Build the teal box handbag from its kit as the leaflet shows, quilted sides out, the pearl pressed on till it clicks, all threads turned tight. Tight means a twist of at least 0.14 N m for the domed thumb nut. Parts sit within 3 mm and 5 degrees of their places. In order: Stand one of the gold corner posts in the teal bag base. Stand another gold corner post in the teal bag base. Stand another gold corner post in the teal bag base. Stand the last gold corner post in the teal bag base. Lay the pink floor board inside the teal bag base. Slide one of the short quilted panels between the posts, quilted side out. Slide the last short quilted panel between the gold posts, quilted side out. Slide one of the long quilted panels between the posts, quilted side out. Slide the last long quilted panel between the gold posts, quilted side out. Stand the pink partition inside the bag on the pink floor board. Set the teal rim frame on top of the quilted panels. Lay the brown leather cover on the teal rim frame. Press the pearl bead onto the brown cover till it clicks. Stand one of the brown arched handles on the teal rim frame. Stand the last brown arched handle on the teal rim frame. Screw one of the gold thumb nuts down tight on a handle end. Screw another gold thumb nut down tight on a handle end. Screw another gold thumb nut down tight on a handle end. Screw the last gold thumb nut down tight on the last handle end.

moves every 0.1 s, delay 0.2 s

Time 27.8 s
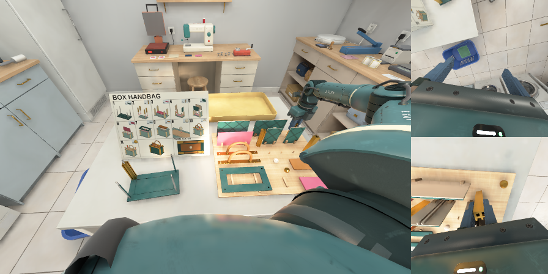C546 R606626390500600501594500533019e599546319 L360543284501600500461501408110e372509212 E471546

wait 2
R500497500
R500492500
R500482500
R500472500
R500462500
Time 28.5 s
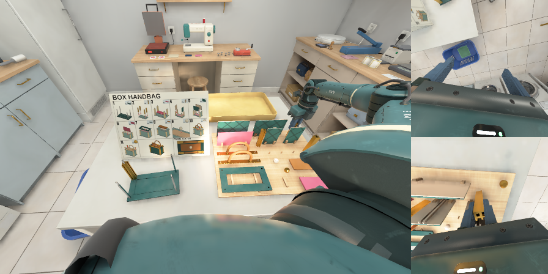C546 R605625390500600501594500533019e600545318 L360543284501600500461501408110e372509212 E471546

R500457500
R500455500
R498456499
R491460496499498500500
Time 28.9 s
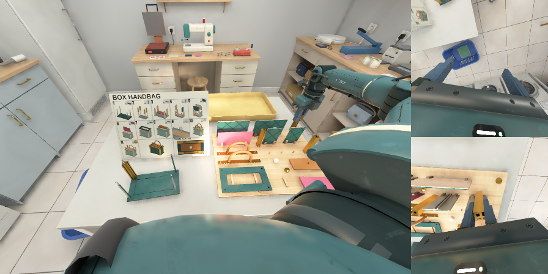C546 R605610390500600501594500533019e603541315 L360543284501600500461501408110e372509212 E471546

R482467492499496500500
R469479487500493500500
R457489482500491501500
R449496478499489501500
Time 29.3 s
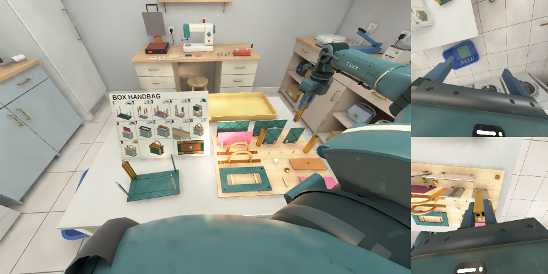C546 R602593388500600501593500536019e605539312 L360543284501600500461501408110e372509212 E471546

R445499476499488500500
R443501475499488500500
R443501475499487501500
R443501475499487501500
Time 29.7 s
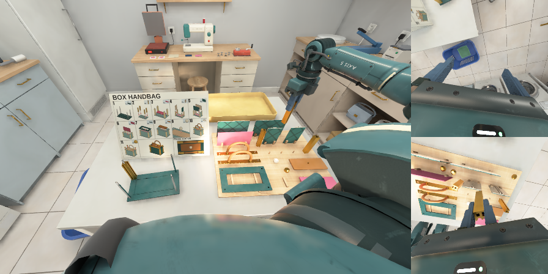C546 R582590379500600501587499549019e608538308 L360543284501600500461501408110e372509212 E471546

R442501475500487501500
R442501475500488501500
R443500475499488501500e485498518 Le500500501
R443500475499488500500
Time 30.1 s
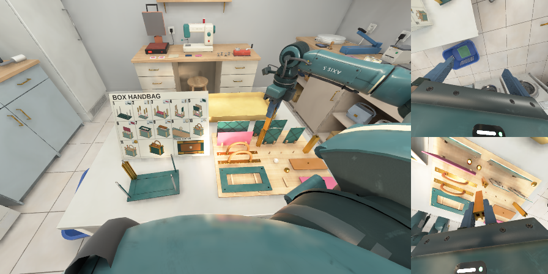C546 R558590369500600501576499565019e606538311 L360543284501600500461501408110e372509212 E471546

R443499475500487500500
R444501474500487500500
R444500475499488501500
R444500476499488501500
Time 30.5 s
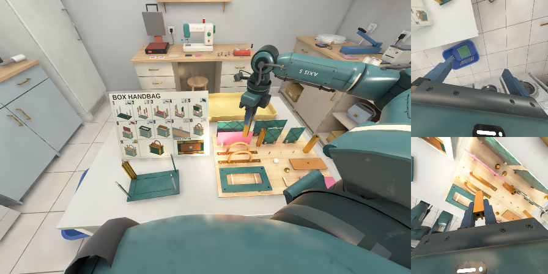C546 R534590358500600501563499577019e599538320 L360543284501600500461501408110e372509212 E471546

R444500476500487500500e459499528
R443500475500487500500e455498527
R443499475500488501500e451497522
R444500475500488501500e447499520
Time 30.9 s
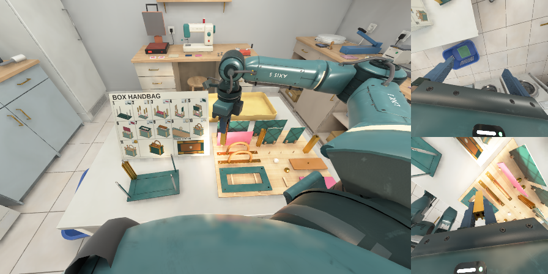C546 R510590348500600500548500588019e583538331 L360543284501600500461501408110e372509212 E471546

R445500476500488500500e445498516
R444500476500487500500
R444500476500487500500
R444499475500488501500
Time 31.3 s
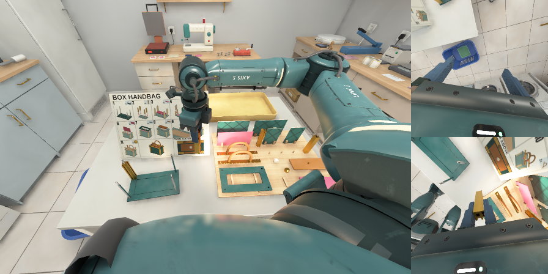C546 R486590337500600500531500595019e561537340 L360543284501600500461501408110e372509212 E471546

R444499475500488501500
R444500476500488501500
R444500476500488500500
R444500476500487500500
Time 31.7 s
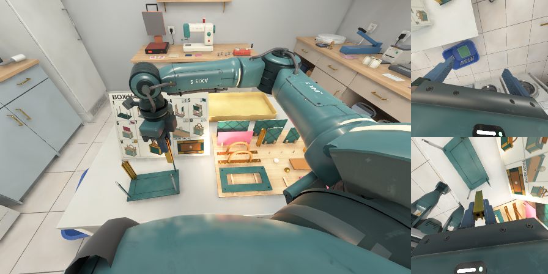C545 R469588326500600500514500599019e543535342 L367540284501600500460501408110e379507213 E471546

R445500476500487501500
R450500478500489501500
R457499482501491501500
R469499488501493501500
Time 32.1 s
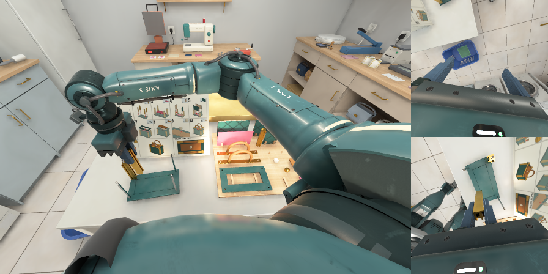C545 R445588316501600499495501600019e518535335 L367541284501600500460501408110e379507213 E471546

R481500493500496501500
R492502498
R497503500500499500500
hold
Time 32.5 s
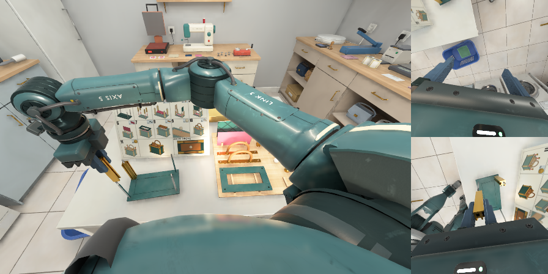C545 R432588310500600500485500599019e505535327 L367541284501600500460501408110e379507213 E471546

R500501500500500500500
R501500500
hold
hold
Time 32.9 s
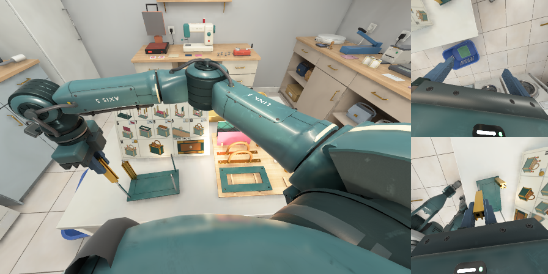C545 R431589310500600500484500599019e504535326 L367541284501600500460501408110e379507213 E471546

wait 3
R500500500
R500502500
R500504500500500501500
R500505501499500501500
R500505501
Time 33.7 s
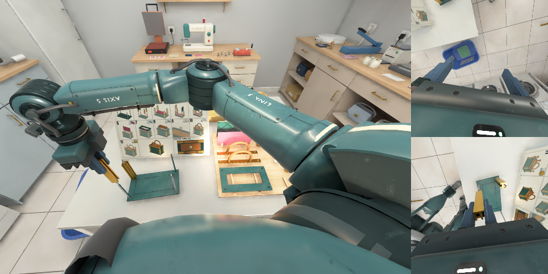C545 R431589310500600500484500599019e504535327 L367541284501600500460501408110e379507213 E471546

R500505500
R500505499
R500505500
R500504500
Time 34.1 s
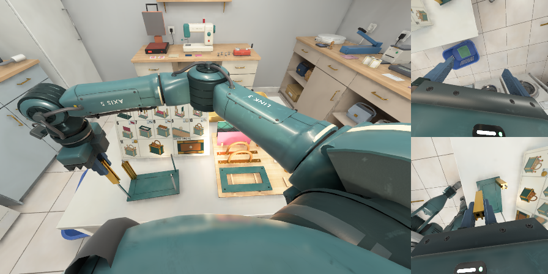C545 R431591310499600499484501599019e505537327 L367541284501600500460501408110e379507213 E471546

R500503500
R500502500
hold
hold
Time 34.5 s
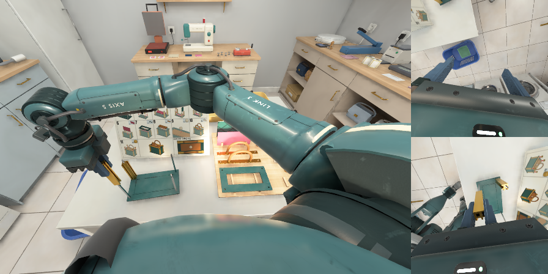C545 R431593310499600499484501599019e505538327 L367541284501600500460501408110e379507213 E471546

hold
R500503500
R500506500
R500513500
R500520499
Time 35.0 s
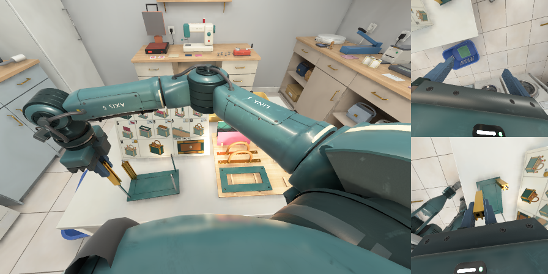C545 R431594310499600499484501599019e505538327 L367541284501600500460501408110e379507213 E471546

R501524499
R500525500
R500526500
R500526500
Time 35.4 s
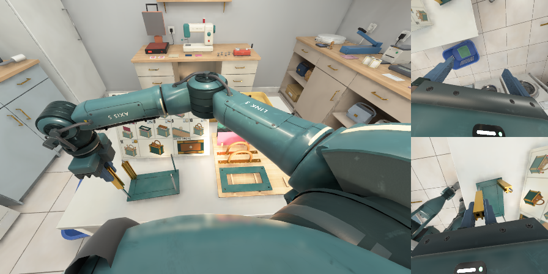C545 R431601310499600499484501599019e505542327 L367541284501600500460501408110e379507213 E471546

R500526499
R500526499
R501525499
R501522500
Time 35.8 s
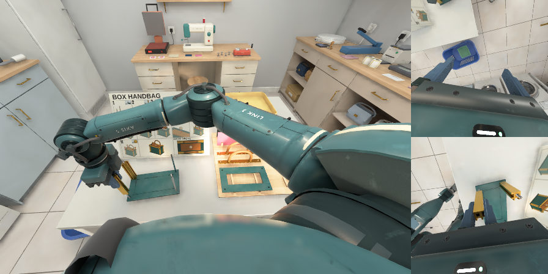C545 R431612310499600499485501599019e504548326 L367541284501600500460501408110e379507213 E471546

R500515500
R500509500
hold
hold
